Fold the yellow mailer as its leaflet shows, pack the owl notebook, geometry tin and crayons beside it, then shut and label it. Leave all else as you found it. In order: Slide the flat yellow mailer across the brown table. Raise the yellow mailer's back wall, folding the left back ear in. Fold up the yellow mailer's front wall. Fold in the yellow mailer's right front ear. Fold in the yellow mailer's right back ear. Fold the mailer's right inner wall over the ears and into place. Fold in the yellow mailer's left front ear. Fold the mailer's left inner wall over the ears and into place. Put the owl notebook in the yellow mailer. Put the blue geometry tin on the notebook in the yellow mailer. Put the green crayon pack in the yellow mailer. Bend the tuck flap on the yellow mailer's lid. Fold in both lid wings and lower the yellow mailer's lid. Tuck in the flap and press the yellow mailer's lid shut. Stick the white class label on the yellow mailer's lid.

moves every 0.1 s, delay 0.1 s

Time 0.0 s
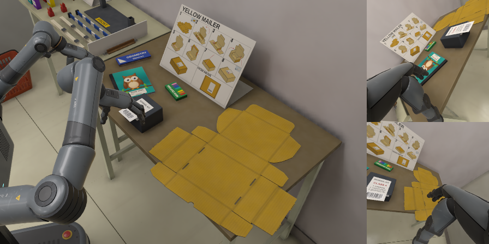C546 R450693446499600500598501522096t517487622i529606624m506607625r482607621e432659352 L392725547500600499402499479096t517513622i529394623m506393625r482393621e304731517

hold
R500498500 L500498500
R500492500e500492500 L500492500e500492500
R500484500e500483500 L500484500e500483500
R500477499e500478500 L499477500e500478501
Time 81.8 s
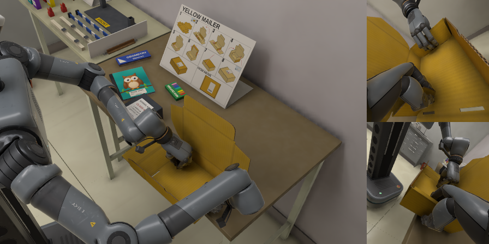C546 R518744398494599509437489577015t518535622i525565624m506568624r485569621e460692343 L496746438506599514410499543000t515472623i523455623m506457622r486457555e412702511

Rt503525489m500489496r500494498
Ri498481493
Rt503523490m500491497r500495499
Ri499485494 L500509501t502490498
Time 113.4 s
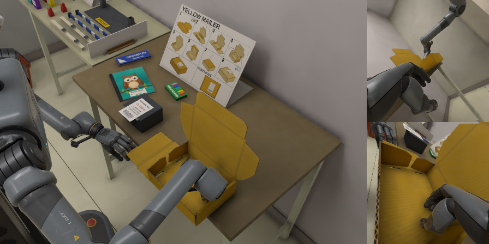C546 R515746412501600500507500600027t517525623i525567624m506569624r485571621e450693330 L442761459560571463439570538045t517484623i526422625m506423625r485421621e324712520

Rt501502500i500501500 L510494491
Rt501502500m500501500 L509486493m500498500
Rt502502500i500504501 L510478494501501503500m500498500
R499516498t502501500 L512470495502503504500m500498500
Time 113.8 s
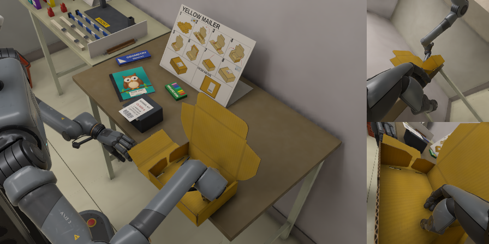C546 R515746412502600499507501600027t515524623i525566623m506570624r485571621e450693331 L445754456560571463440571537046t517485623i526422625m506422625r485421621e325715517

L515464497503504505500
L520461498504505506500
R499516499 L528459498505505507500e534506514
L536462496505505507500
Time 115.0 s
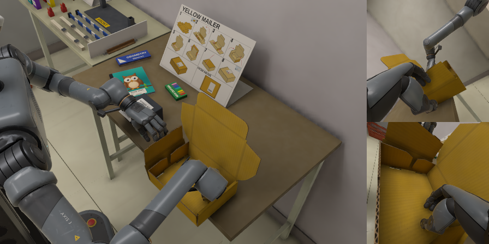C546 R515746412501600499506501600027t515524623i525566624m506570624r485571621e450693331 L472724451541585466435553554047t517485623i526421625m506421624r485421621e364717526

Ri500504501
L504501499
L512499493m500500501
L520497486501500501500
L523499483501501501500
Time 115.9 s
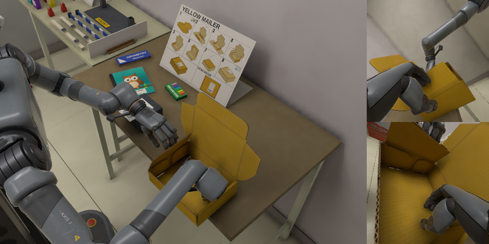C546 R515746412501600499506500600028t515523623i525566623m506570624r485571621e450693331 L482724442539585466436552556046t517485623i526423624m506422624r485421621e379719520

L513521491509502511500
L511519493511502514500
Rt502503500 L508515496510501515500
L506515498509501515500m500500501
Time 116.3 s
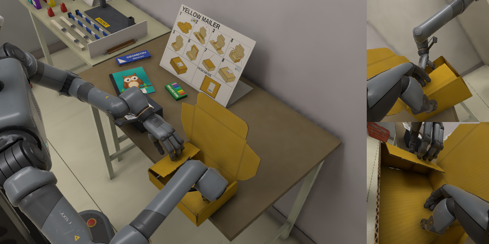C546 R515746412501600500506500600028t515523623i525566624m506570624r485571621e450693331 L485730438526593475431537563047t517485623i527421625m506422624r485421621e388716519

L506517500508502515500
L506518500505503514500
L505520500503503513500m500500501
L505521501503503512500
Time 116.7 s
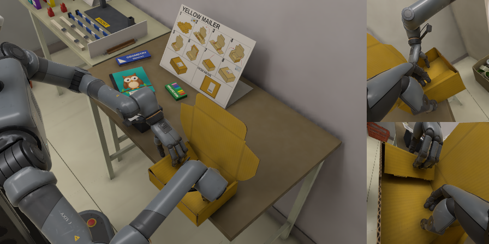C546 R515746412501600500506500600028t515524623i525566624m506570624r485571621e450693331 L486736438506599485428515568047t517485623i526421625m506420625r485421621e399711517

L504519501503503510500m500502500
L503512501502501506500
Lm500502500
L502503501500500501500
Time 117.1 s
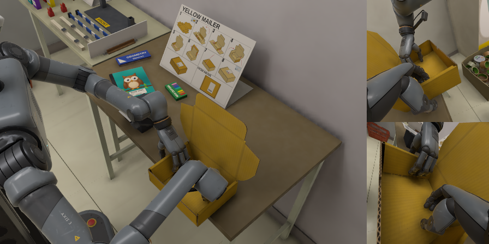C546 R515746412501600500506500600028t515524623i525566624m506570624r485571621e450693330 L486742438492599489430502571047t517485623i526421625m506421625r485421621e404708515

hold
Lm500502500r500502499
Lt500498501i500503500m500501500r500501500
L503503501499500502500t500496501i500505500
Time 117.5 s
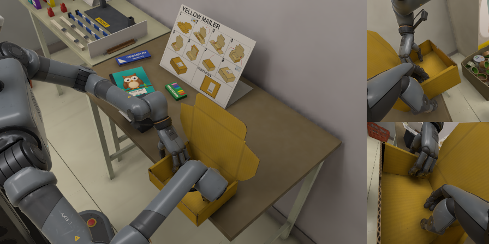C546 R515746412501600500506500600028t515524623i525566624m506570624r485571621e450693331 L486743438492599489430502571046t517484623i526422625m506421625r485421621e404708515

Lt500496500
L503503500t500495500i500500501
L502504500t500496500i500499500
Lt500496500
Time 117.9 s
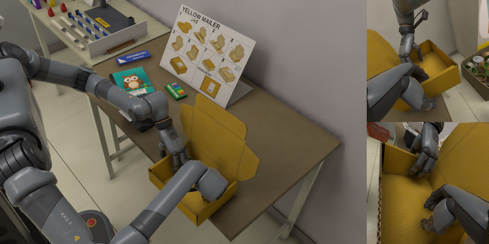C546 R515746412501600500506500600028t515524623i525566624m506570624r485571621e450693331 L486743438491599488430502571040t517479624i526423625m506421625r485421621e404708515

Lt500496500
L502503500t500496500
L502504500499500501500t500496500
L502504501498500499500t500496500
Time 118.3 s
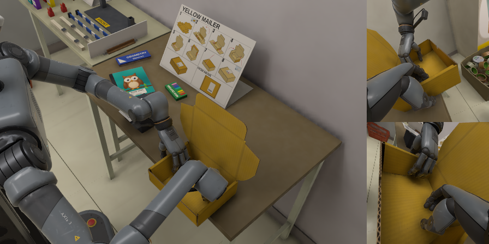C546 R515746412501600500506500600028t515524623i525566624m506570624r485571621e450693331 L486744438491599488430502571036t517474624i526423625m506421625r485421621e404708515

L501503502496500497500t500497500
L500502503494500494500t500497500
L499501504492499493500t500497500
L499500504492500492500
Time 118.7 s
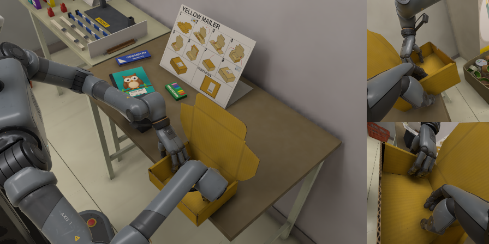C546 R515746412501600500506500600028t515524623i525566624m506570624r485571621e450693331 L486744438497598481430512571033t517471624i526423625m506421625r484420621e400710516

L499501504492500492500t500497500r500501500
L499501504492500493500t499497500
L499501504494500494500t499497500
L500501503496500496500t500497500
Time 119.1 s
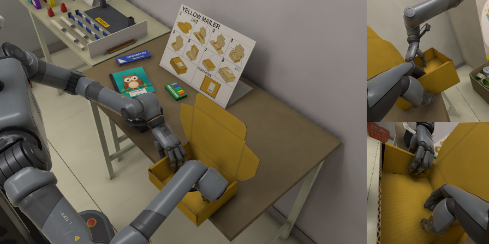C546 R515746412501600500506500600028t515524623i525566624m506570624r485571621e450693331 L485743439508595469433528568030t517468624i526422625m506421625r484420621e392714519

Lt500497500i500501500r500501500
Lt500497500
Lt500497500
Lt500497500i500501500
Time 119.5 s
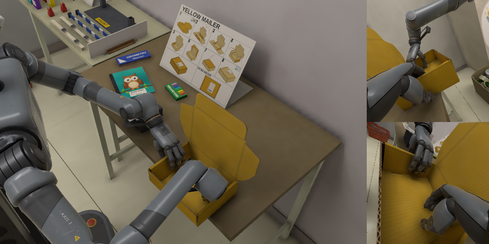C546 R515746412501600500506500600028t515524623i525566624m506570624r485571621e450693331 L484744440511594467433531568026t517464624i526422625m506421625r484420622e389715519

Lt500497500
Lt500497500
Lt500497500
Lt500499499i500502500m500502499
Lt502486494i499510498m500506498r500503499
L503501500t503474488i499517497m500510498r500505499
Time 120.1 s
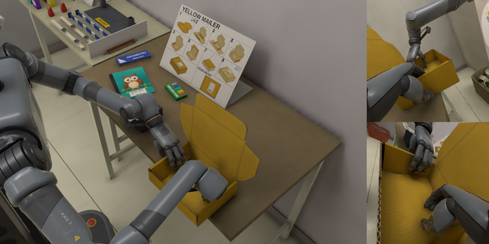C546 R515746412501600500506500600028t515524623i525566624m506570624r485571621e450693331 L484744440511594467433531568023t517461624i526422625m506421625r484420622e389715519

Lt504469484i498520496m500512497r500506499
Lt505471484
Lr500505499
Lt505471485r500505499
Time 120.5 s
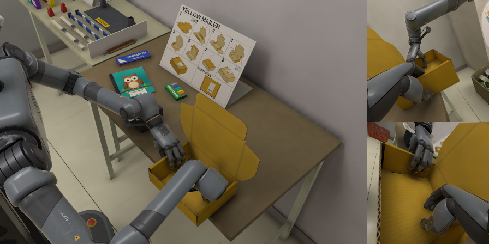C546 R515746412501600500506500600028t515524623i525566624m506570624r485571621e450693331 L484744440511594467433531568018t516458622i526425625m506423624r485422621e389715519

hold
hold
hold
hold
L503501496508498502500t503482492i499511498m500506499r500503500
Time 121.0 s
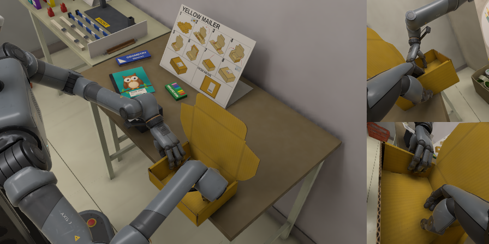C546 R515746412501600500506500600028t515524623i525566624m506570624r485571621e450693331 L484744440511594467433531568018t516459623i526425625m506423624r485422621e389715519

L504501491515496503500t500497499i500502500m500501500r500501500
L504502487517495503500t500501500i500499500m500499500r500499500
L504503487515496503500i500497500m500497500r500497500
R499516498 L504504490509498502500t502498499i500496500m500496500r500496500
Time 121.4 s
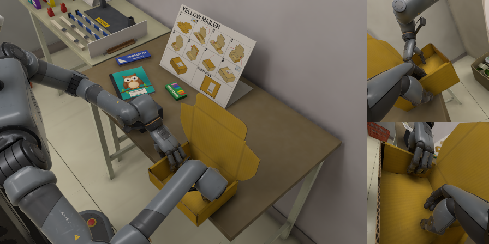C546 R515746412501600499506500600028t515523623i525566623m506570624r485571621e450693331 L485743437509599490428513568027t514467624i526424625m506422624r485422621e396714515

Lt503496498i500497500m500497500r500496500
Lt504493498i500497500m500498500r500498500
L501504497500500501500t504491498r500501500
Lt505490497m500499500r500503500
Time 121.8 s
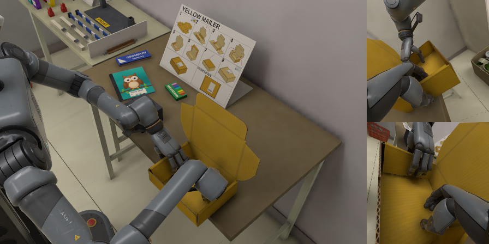C546 R515746412501600500506500600028t515523623i525566623m506570624r485571621e450693331 L485743437508599493428511568033t514470624i527420624m506419624r484419621e398714514

Lt505492498i500503500m500501500
L501504498t505480493i499511499m500506499
L500504498t506469487i499517497m500510498r500504500
L500503499t506466484i499518496m500510498r500505499
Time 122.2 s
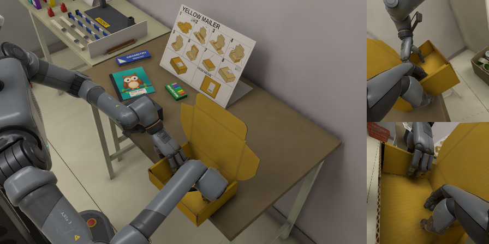C546 R515746412501600500506500600028t515523623i525566623m506570624r485571621e450693331 L485744437508599493428511568024t514466623i526427624m506424623r485421621e397714514

L500502498t506468485r500505499
L501501497t506470486r500505500
L501501497m500505499
L501501498t507471487
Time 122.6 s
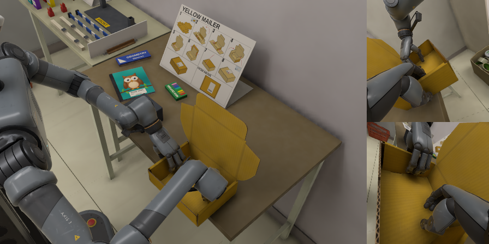C546 R515746412501600500506500600028t515523623i525566623m506570624r485571621e450693330 L484744438508599493427511568018t514462622i526428624m506426623r485425621e396714515

L500502498i499513497r500505499
L500502498t506473487
L500502498
Lt506472487i499515497m500507499
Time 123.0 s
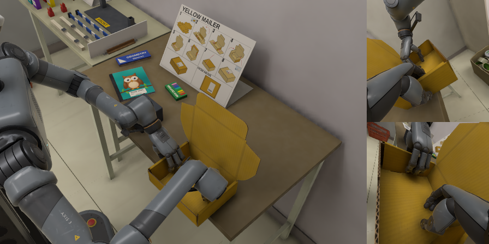C546 R515746412501600500506500600028t515523623i525566623m506570624r485571621e450693330 L484744438508599493428511568016t514460622i526429623m506426623r485425621e396714515

hold
hold
L501502498
hold
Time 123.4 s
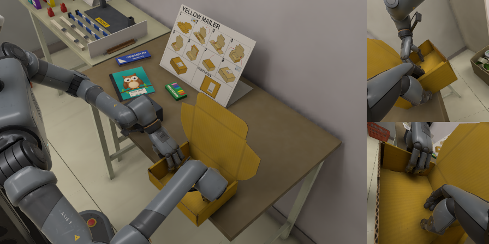C546 R515746412501600500506500600028t515523623i525566623m506570624r485571621e450693330 L483744438508599493428511568013t514459622i526430624m506428623r485426620e396714515

hold
hold
hold
hold
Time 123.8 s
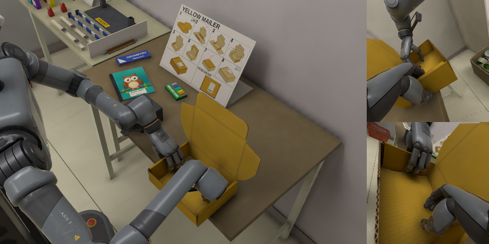C546 R515746412501600500506500600028t515523623i525566623m506570624r485571621e450693330 L483744438508599493428511568013t514459622i526431624m506428623r485427620e395714515

L503501496t503486495i500506499m500503500r500502500
L505501494t500501500i500500501m500500501r500499500
L506501493i500499500m500499500
L506501493t500499499i500497500m500497500r500497500
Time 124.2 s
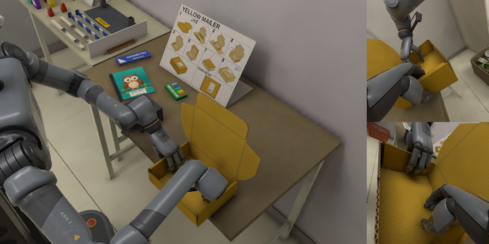C546 R515746412501600500506500600028t515523623i525566623m506570624r485571621e450693330 L484744438508599493428511568017t513464623i526431624m506429624r485427620e396714515

Lt501497499i500497500m500497500r500497500
Lt501496499i500497500m500497500r500497500
L503503498t502494498i500498500m500497500r500499500
Lt502493497r500501500
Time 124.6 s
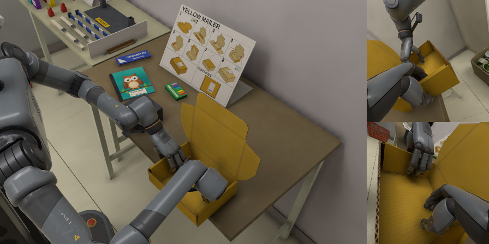C546 R515746412501600500506500600028t515524623i525566623m506570624r485571621e450693330 L485743436508599493428511568027t512469624i526427624m506425624r485423620e397714514

Lt502491497i500499499r500503500
Lt503490497
Lt505499500i500498501m500501501r500499501
L502503499t504501500m500504501
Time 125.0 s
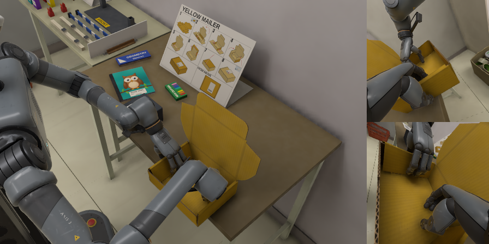C546 R515746412501600500506500600028t515524623i525566623m506570624r485571621e450693330 L485743436508599493428511568029t513470623i526425624m506423624r485424621e397714514

L501503500t504502501r500499500
L499504501t502495499i500503500m500501500r500501500
L499503502t502481494i499510498m500503499r500503499
L500503502t503471488i499517496m500507497r500504499
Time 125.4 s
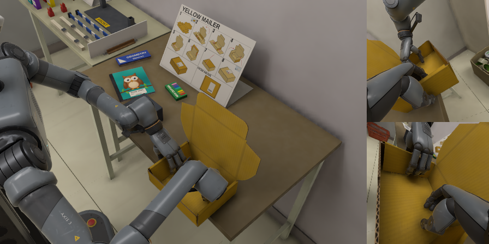C546 R515746412501600500506500600027t515524622i525566624m506570624r485571621e450693330 L484744437508599493428511568028t517469623i526425625m506425625r485424621e397714514

L500502501t504471487i499517496m500510497r500505499
L501500500t504474488i499514496m500508498r500504500
L501500500t504476489i499515496r500504500
L502500500t504476489m500507498r500504500
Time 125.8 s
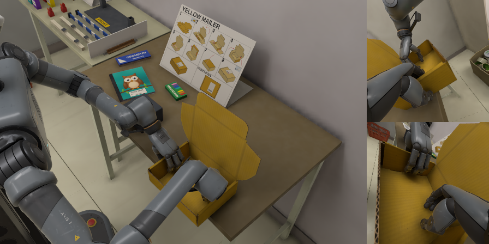C546 R515746412501600500506500600028t515524623i525566624m506570624r485571621e450693330 L483744438508599493428511568013t517460621i525432623m506430623r485428621e396714515

Lt504476489i499515496m500507498r500504499
Lt504476489m500507498r500504499
Lt504476489i499514496r500504499
Lt504476489m500506499
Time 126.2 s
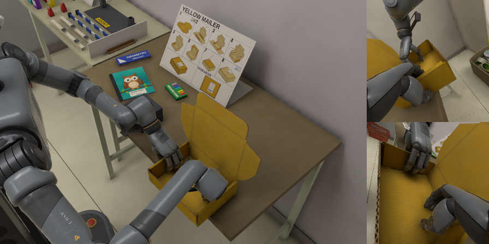C546 R515746412501600500506500600028t515524623i525566623m506570624r485571621e450693330 L483745438508599493428511568008t517459621i525436623m506433623r485431620e395714515

Lt504476489m500506499
Lt504476489m500505499r500502500
Lt504479491i499510497
L505499497t501491497i500504499m500502500r500501500
L507499495t500500499i500499500m500499500r500499500
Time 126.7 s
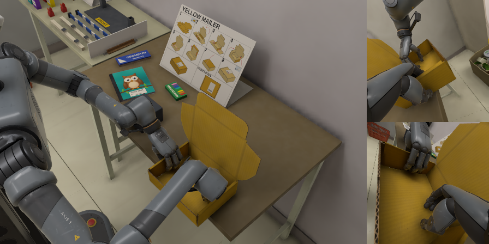C546 R515746412501600500506500600028t515523623i525566623m506570624r485571621e450693331 L483744438508599493428510568005t516458622i525438623m506436623r486433620e395714515

L508500494t500501499m500498500r500498500
L508501494t501499499i500497500m500497500r500497500
L507501496t501497498i500497500m500497500r500497500
Lt501498498i500495500m500495500r500495500
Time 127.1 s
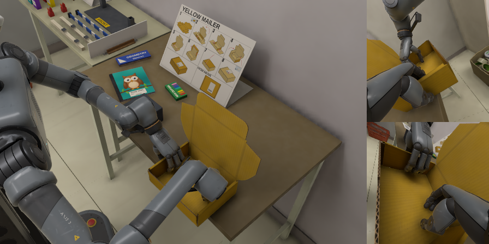C546 R515746412501600500506500600028t515524623i525566623m506570624r485571621e450693330 L484744437508599493428511568016t516467623i525436623m506433623r485430620e397714514

Lt501505499i500495501m500496501
Lt501507500r500498501
Lt501508500m500500501r500501501
Lt501505501i500499501m500500501r500500501
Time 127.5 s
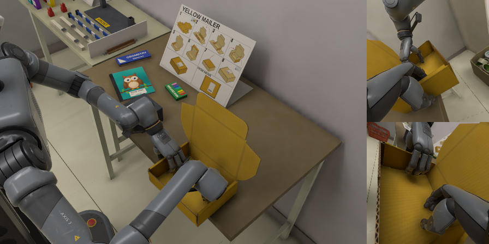C546 R515746412501600500506500600027t515524622i525566624m506570624r485571621e450693330 L485744436508599493428511568028t517474623i526431624m506429624r485427621e398714514

L502502501t500503501i500502501m500504501r500505500
L501502502i500503500m500504500
L500502502i500505500m500505500r500505500
L500502502i500505500m500506500r500505500
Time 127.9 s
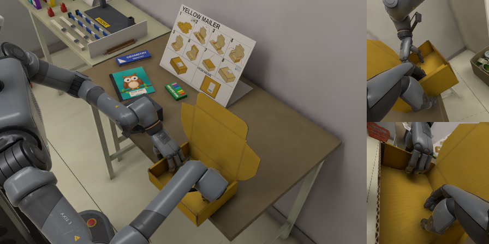C546 R515746412501600500506500600027t515524622i525566624m506570624r485571621e450693330 L484744436508599493428511568027t517477623i525433624m506433625r486432621e397714514

L501502502m500505500r500505500
L501502502i500505500m500505500r500505500
L500502502i500505500m500506500r500505500
L500502502i500505500m500505500r500505500
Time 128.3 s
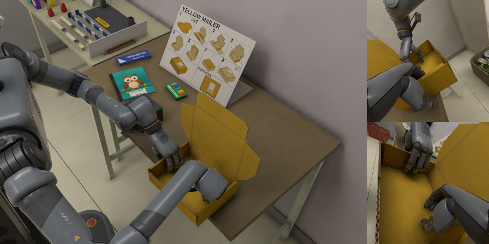C546 R515746412501600500506500600027t515524622i525566624m506570624r485571621e450693330 L483744437508599493428511568022t517477624i525439625m506439625r486437621e396714515

Li500505500m500501499r500501500
Lm500500499
Lt500492498i500504498m500504498r500502499
Lt501480495i499510495m500508497r500504499
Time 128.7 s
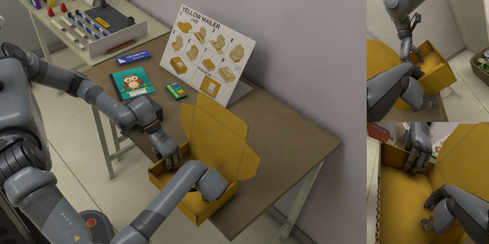C546 R515746412501600500506500600027t515524622i525566624m506570624r485571621e450693330 L483744437508599492428511568020t517477624i525442625m506439625r486438621e396714515

Lt503470490i499516493m500511496r500505498
Lt503472489i499518492m500512495r500505498
Lt502482493i499514494m500509496
L502501501t501493498i500506498m500504499r500501500
L503501500t500501500i500499500m500499500r500499500
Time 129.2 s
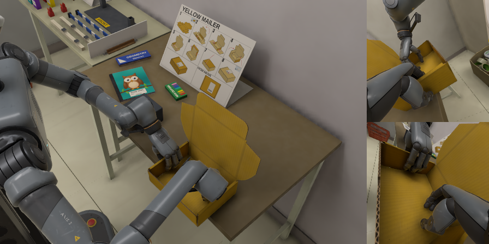C546 R515746412501600500506500600027t515524622i525566624m506570624r485571621e450693330 L483744437508599492428511569004t517463621i524444624m506442625r486439621e396714515

L504501499t500502500i500498500m500498500r500498500
L505501498t500502500i500498500m500498500r500498500
L505501498t500502500i500498500m500498500r500497500
Lt500502500i500497500m500497500r500497500
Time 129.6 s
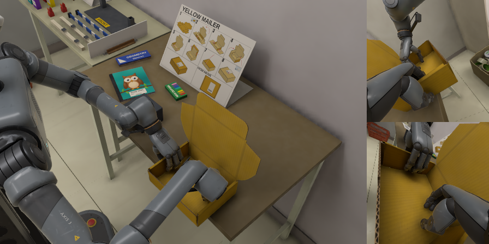C546 R515746412501600500506500600028t515524623i525566624m506570624r485571621e450693331 L484744437508599493428511568011t517468621i525441624m506439625r486437621e397714514

hold
L503502500
Lt500500499
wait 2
L502502501
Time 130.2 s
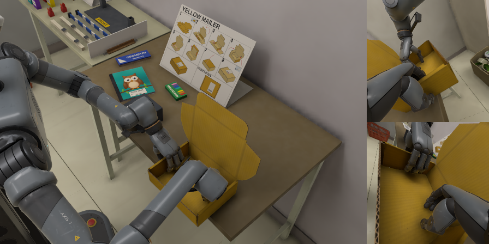C546 R515746412501600500506500600027t515524623i525566624m506570624r485571621e450693330 L484744437508599493428511568015t517469621i525439624m506437625r486435621e397714514

hold
Lt500499500
Lt500502502i500495501m500496500r500497500
Lt500503503
Lt500502503i500503501m500505500r500505500
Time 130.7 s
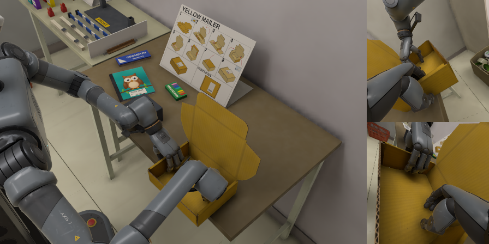C546 R515746412501600500506500600027t515524623i525566624m506570624r485571621e450693330 L484744437508599493428511568018t517470621i525436625m506435625r486433621e397714514

L502502501t500498502m500505500r500505500
L501502501t500496501i499507500m500506500r500505500
L501501501t500494500i499508499m500506500r500505500
L501502501t500494500i499507500r500505500
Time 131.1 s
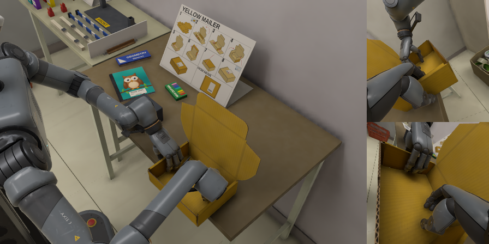C546 R515746412501600500506500600027t515524623i525566624m506570624r485571621e450693330 L484744437508599493428511568012t517469624i525441625m506440625r486438621e396714515

L501502502t500494499i500504499m500501499r500505500
Li500504499m500503499r500501500
L500503503t502484494i499511495m500507497r500504498
Lt503473487i498519491m500511495r500506498
